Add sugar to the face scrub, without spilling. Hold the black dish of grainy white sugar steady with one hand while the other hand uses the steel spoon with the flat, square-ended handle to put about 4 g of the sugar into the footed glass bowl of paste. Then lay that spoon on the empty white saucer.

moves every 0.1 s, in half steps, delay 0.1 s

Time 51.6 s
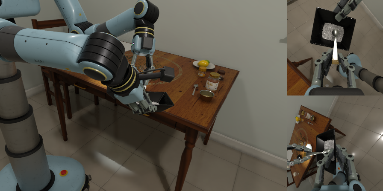C530 R510572362543576550509551415004e411527360 L503572394495586449405480475015e444554461

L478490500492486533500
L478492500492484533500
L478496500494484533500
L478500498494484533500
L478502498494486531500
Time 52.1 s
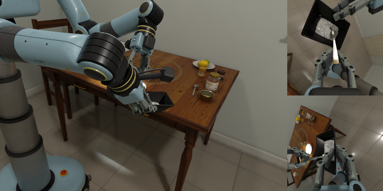C530 R510572362543576550509551415004e411527360 L497570394479580443419453465016e447553465

L484506499495488526500
L488508500497492518500
L492506501498496510500
hold
hold
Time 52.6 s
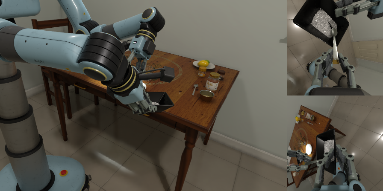C530 R510572362543576550509551415004e411527360 L494571393469572438433437460015e447554468

hold
L500500500
hold
R500498500502500500500
hold
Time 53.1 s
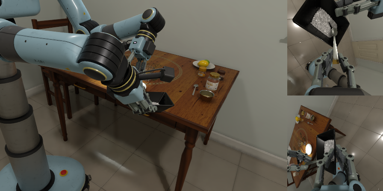C530 R510572362543576550509551415004e411526360 L494572394469572438434437460014e447553468

R498498500
hold
hold
hold
hold
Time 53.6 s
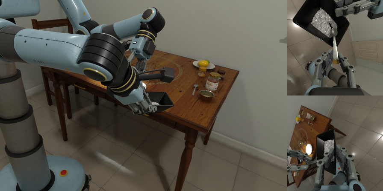C530 R510572362542575550509552415004e411526360 L494572393469572438434437460014e447553468

hold
hold
hold
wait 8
L498500500498500502500
L498504500
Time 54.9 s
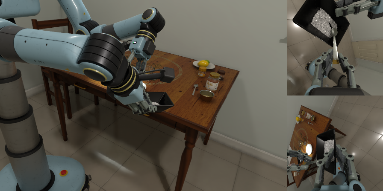C530 R510572362542575550509552415004e411526360 L494572393469572438434437460014e447554468

L500506500495500503500
L500506500
L500504500497498504500
L500504500498498502500
L500504500498500502500
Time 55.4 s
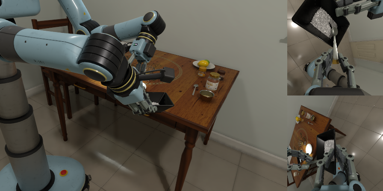C530 R510572362543575550509551415004e411526360 L494573393467569436436434461014e447554469

L500502500498500502500
hold
hold
hold
hold
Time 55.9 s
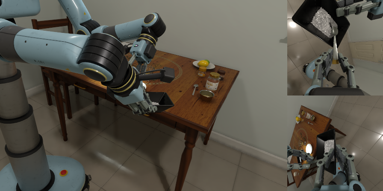C530 R510572362542575550509552415004e411526360 L494573393467568435436433462014e447554469

L498500500
hold
hold
hold
hold
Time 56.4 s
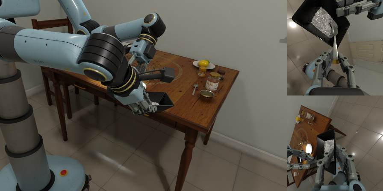C530 R510572362542575550509552415004e411526360 L494574393467568435436433462014e447554469

hold
hold
hold
hold
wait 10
L512500500
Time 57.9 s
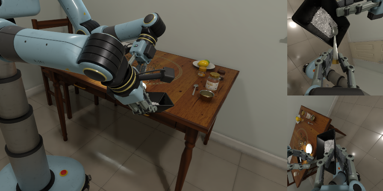C530 R510572362542575550509552415004e411526360 L494574393467568435436433462014e447554469

L526500501498500500500
L536500501498498498500
L535500500498498498500
L533500500498498498500
L533502500497500495500
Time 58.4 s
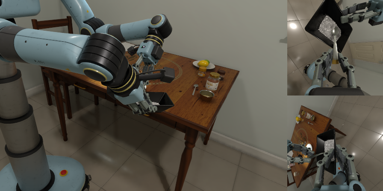C530 R510572362542575550509552415004e411526360 L501574393467568434436433463014e451551469

L531502500499500492500
L525502498503502486500
L514500499506506477500
L507500497508508469500
L505500497510508465500
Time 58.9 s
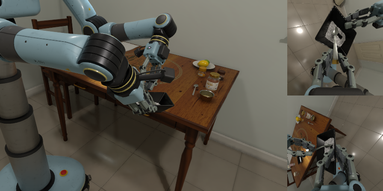C530 R510572362542575550509552415004e411526360 L507575393474572436427442464014e455548467

L505502497510508465500
L507500497510510467500
L509500498510510467500
L509500496508508467500
L509500496505508464500
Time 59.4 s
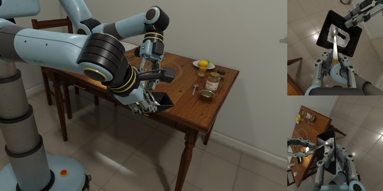C530 R510572362542575550509552415004e411526360 L509575392492582444411469467014e450551463

L511496494501506464500
L515494495498504465500
L511492496493504470500
L506492501488502475500
L499492506481500482500
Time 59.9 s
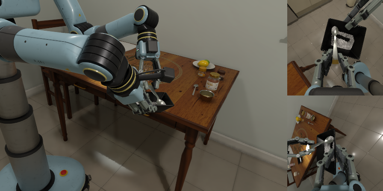C530 R510572362542575550509552415004e411526360 L512574390513580442404496472014e442555462

L492490509477498490500
L490490508478498496500
L495492507484500499500
hold
hold
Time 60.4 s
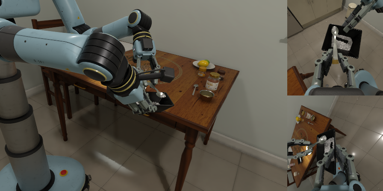C530 R510572362542575550509552415004e411526360 L511572392519569430404497471014e438559472

hold
hold
hold
hold
L477500504504500513500
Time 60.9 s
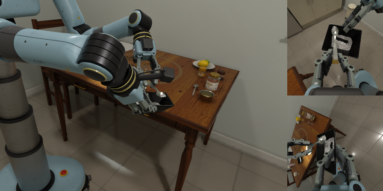C530 R510572362542575550509552415004e411526360 L511572392519569430404497471014e438559472

L458500508507500528500
L449500511512500535500
L453498510512500537500
L458498507509498538500
L465498504505498540500
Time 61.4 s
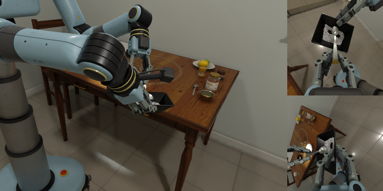C530 R510572362542575550509552415004e411526360 L501572394499577436409474469014e439558470

L472498499501496539500
L479500494499494538500
L481498490497494538500
L481498490495494538500
L481496490495492536500
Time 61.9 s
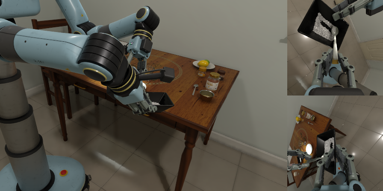C530 R510572362542575550509552415004e411526360 L495572393479574436422448466014e443556469

L485498491498492534500
L494504489502494523500
L505510487506498511500
L518506491
L527502499
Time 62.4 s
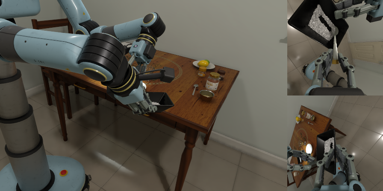C530 R510572362542575550509552415004e411526360 L494573390467569435436433462014e447554467

L533500506
L535500507
L536498505
L534498504
L530500503501502492500
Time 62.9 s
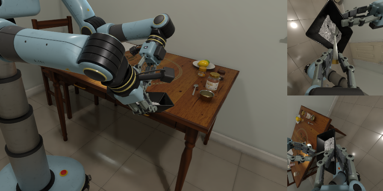C530 R510572362542575550509552415004e411526360 L504573391467569436436433462014e454548466

L524502502505504485500
L514502503507506475500
L508502501508508469500
L506504501508510465500
L506504501508512465500
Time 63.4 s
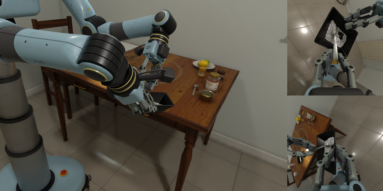C530 R510572362542575550509552415004e411526360 L508574391477577440423448463014e454548464

L506502499509510463500
L508502499509510463500
L510500500507508465500
L513498498503508464500
L513498496499506463500
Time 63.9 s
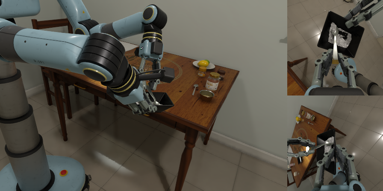C530 R510572362542575550509552415004e411526360 L510575391498584446408477468014e448551461

L513494494495506462500
L509492498489504470500
L504490503484500477500
L497490508480498486500
L492490509477498490500
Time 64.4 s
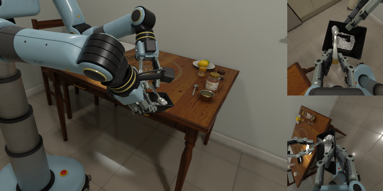C530 R510572362542575550509552415004e411526360 L513573391518577439404500471014e440556464

L490492508479500494500
L493494507484500497500
hold
hold
hold
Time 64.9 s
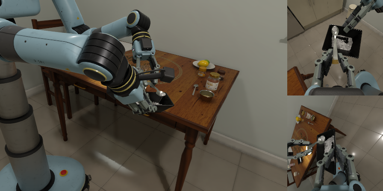C530 R510572362542575550509552415004e411526360 L511572392521568430404499471014e436559472

hold
hold
L497498506498498498500
L496498511497496495500
L494496521498494491500
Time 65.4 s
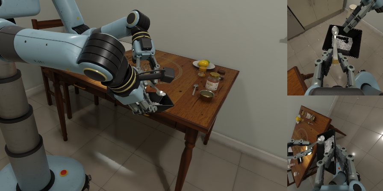C530 R510572362542575550509552415004e411526360 L511572393522568430405500470014e436559473

L492496533496492489500
L489498549496486487500
L486502565496480487500
L481504582496476491500
L479508594497474495500
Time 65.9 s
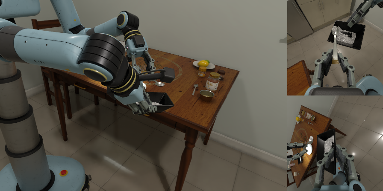C530 R510572362542575550509552415004e411526360 L509572405537563432409508458014e428563484

L479514604500472498500
L478520608500470500500
L478526608500468500500
L478530606500468500500
L480532606500468500500
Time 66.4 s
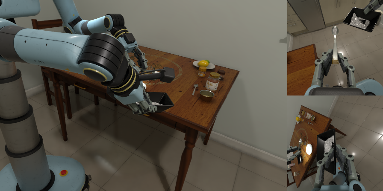C530 R510572362542575550509552415004e411526360 L504576431554562443423508437014e418558515

L483534605500468500500
L483536603500468500500
L483538601500466500500
L485540601500466500500
L487542601500466500500
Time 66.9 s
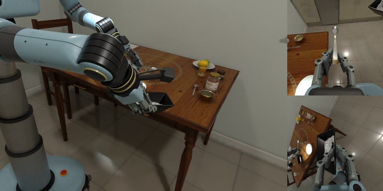C530 R510572362542575550509552415004e411526360 L499586460568562461445508417014e411539543

L487542601500466500500
L487542601500466500500
L490542600502466498500
L492544598502466498500
L492544598500466500500
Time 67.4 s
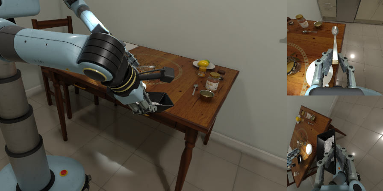C530 R510572362542575550509552415004e411526360 L497595482576562479468508406014e409530551

L494544601500466500500
L494544601502466500500
L496544599502468500500
L496542597500468500500
L499540595500468500500
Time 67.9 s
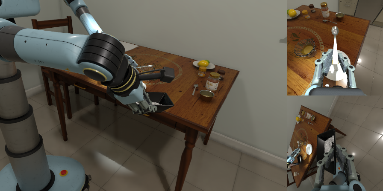C530 R510572362542575550509552415004e411526360 L496608509578562503497507400014e406526554

L498536589500468500500
L497532581502472500500
L499526569502476500500
L501522559500480500500
L501518549500484500500
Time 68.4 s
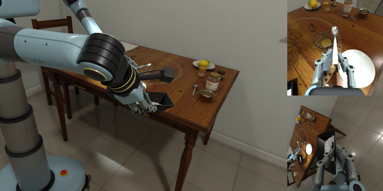C530 R510572362542575550509552415004e411526360 L496615527576562519518508402014e406527553

L501514541500486500500
L499508528500490500500
L499504518500494500500
L500502510
hold
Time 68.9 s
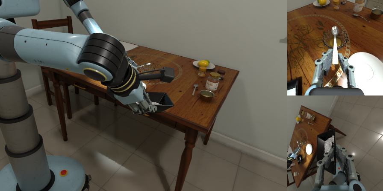C530 R510572362542575550509552415004e411526360 L496618535574562526527508404014e406528552

L500498500
hold
hold
hold
hold
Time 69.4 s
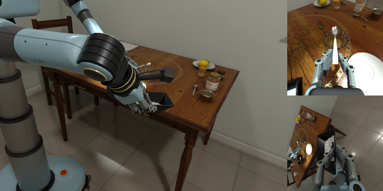C530 R510572362542575550509552415004e411526360 L496618535574562526527508404014e407528553

L498500498
hold
hold
hold
L498496502507498507500
L495490503515496519500
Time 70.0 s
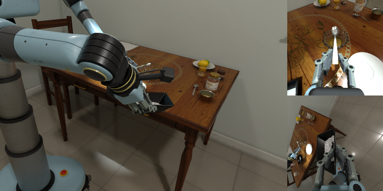C530 R510572362542575550509552415004e411526360 L496618535574562526527508404014e407528552

L495484503524496533500
L493482505531498542500
L493480505532500547500
L493478505534502547500
L495478505534506547500
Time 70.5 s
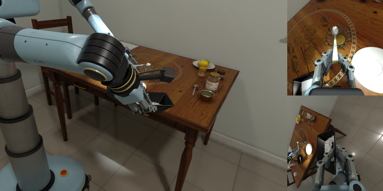C530 R510572362542575550509552415004e411526360 L495614536555573541523534409014e414526553

L497480506532508547500
L501482508532510547500
L502482509532512547500
L503482507530516546500
L507480505530518546500
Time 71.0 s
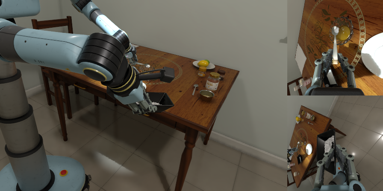C530 R510572362542575550509552415004e411526360 L495609538527575561493565424014e422535545

L509482508529520544500
L511482506527522544500
L513484508525524541500
L513486506524524537500
L509490506517520530500
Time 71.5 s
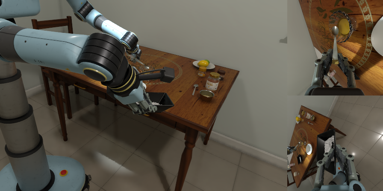C530 R510572362542575550509552415004e411526360 L498605539513567573457570443014e426542536

L508492503511516520500
L504496503506508509500
hold
hold
hold
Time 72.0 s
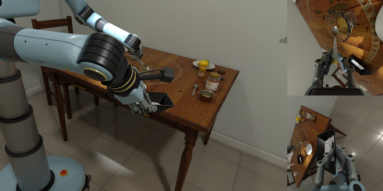C530 R510572362542575550509552415004e411526360 L499604540512562578441567456014e427545532

L498492498498502500500
L497482495496502497500
L494466487493500495500
L492450476489500492500
L489430451484502487500
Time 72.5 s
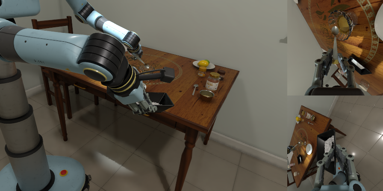C530 R510572362542575550509552415004e411526360 L499601539514563576442567455014e427542536

L485416428477504483500
L482414409470504484500
L482420397466504488500
L484428389463506491500
L485434385461508493500
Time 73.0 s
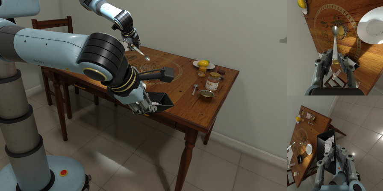C530 R510572362542575550509552415004e411526360 L495580517526577558448562441014e435524548

L487442384458508494500
L487448382456510496500
L492452379455510500500
L492456377453512503500
L495462375452512507500
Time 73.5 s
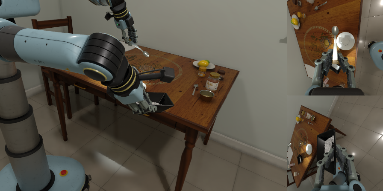C530 R510572362542575550509552415004e411526360 L492566488531592525445539426014e442524545

L497466373451514511500
L499472372450516515500
R500498500 L502476370450516517500
L504482369450516519500
L504486367451516523500
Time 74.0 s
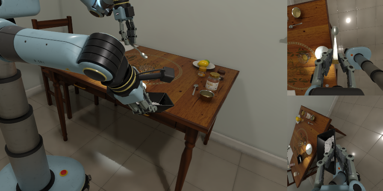C530 R510572362542575550509552415004e411526360 L491559460522597487434504425014e446536532

L507492365453518526500
L509498365454520530500
L511508366455520532500
L510518368457520533500
L510526380464518530500
